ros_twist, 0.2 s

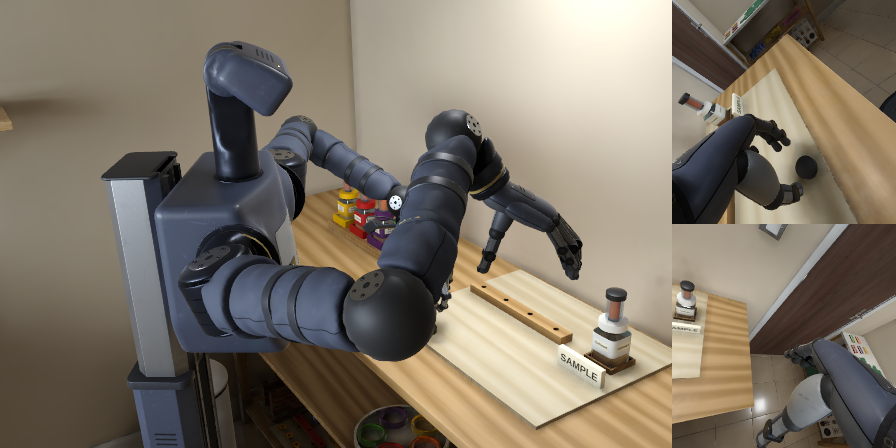R 487 -149 389, 0 0 -100, 100 0 0, 96, tips 15 -12 123, 21 106 124, 4 106 125, -13 107 122, -28 104 102. L 359 305 81, 0 0 -100, -58 81 0, 52, tips 15 -13 124, 24 -80 126, 6 -80 126, -10 -40 66, -21 -39 60. Base. Camera 323 -1098 857, -10 92 -39, 99 9 -5

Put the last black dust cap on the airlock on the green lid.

right_twist: {linear: {x: 0.000, y: 0.000, z: 0.000}, angular: {x: 0.00, y: 0.00, z: 0.00}}
right_gripper: {position: 0.096}
right_thumb: {thumb_x: 0.000, thumb_y: 0.000, thumb_z: 0.000}
right_index: {index_x: 0.000, index_y: 0.000, index_z: 0.000}
right_middle: {middle_x: 0.000, middle_y: 0.000, middle_z: 0.000}
right_ring: {ring_x: 0.000, ring_y: 0.000, ring_z: 0.000}
right_little: {little_x: 0.000, little_y: 0.000, little_z: 0.000}
left_twist: {linear: {x: 0.001, y: -0.017, z: -0.114}, angular: {x: 0.00, y: 0.02, z: -0.06}}
left_gripper: {position: 0.051}
left_thumb: {thumb_x: 0.000, thumb_y: 0.000, thumb_z: 0.000}
left_index: {index_x: 0.000, index_y: 0.000, index_z: 0.000}
left_middle: {middle_x: 0.000, middle_y: 0.000, middle_z: 0.000}
left_ring: {ring_x: 0.000, ring_y: 0.000, ring_z: 0.000}
left_little: {little_x: 0.000, little_y: 0.000, little_z: 0.000}
cmd_vel: {linear: {x: 0.000, y: 0.000}, angular: {z: 0.00}}
